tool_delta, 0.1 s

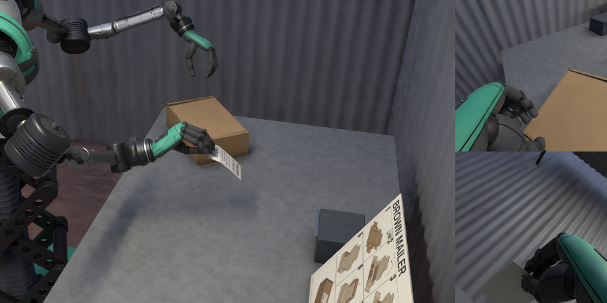R -15 762 1246, 93 37 -2, 37 -90 22, 0, tips 15 40 124, 21 54 126, 4 51 125, -13 47 121, -27 49 109. L -54 772 1708, -3 92 -40, -99 4 16, 28, tips 15 -24 124, 21 -68 125, 4 -66 125, -13 -66 122, -28 -73 110. Base. Camera 1727, 2 53 85, 100 -4 0

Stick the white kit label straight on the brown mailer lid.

R561511491498510496501t499504499i500498499m500499500r500500500l500500500 L495498501494483507493t500496500i500504500m500505500r500506500l500505500 B500500500
